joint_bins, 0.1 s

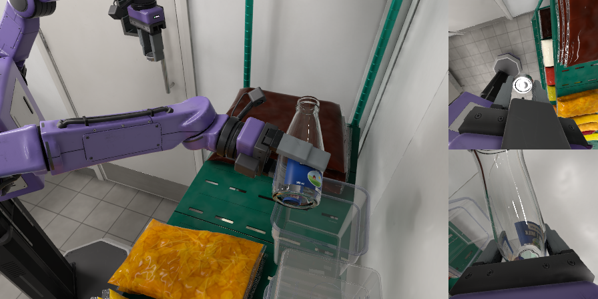R joints 163 47 8 91 28 62 8, 625 -598 1305, 66 -73 -17, -12 -32 94, 75. L joints 146 -14 39 46 31 -123 101, 504 -37 1295, 0 0 -100, 36 -93 0, 42. Torso joints 789. Camera 378 -842 1649, 28 68 -68, 92 -40 -2

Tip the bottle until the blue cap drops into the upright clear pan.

115 123 129 110 135 122 118 176 128 128 128 129 128 128 128 86 128
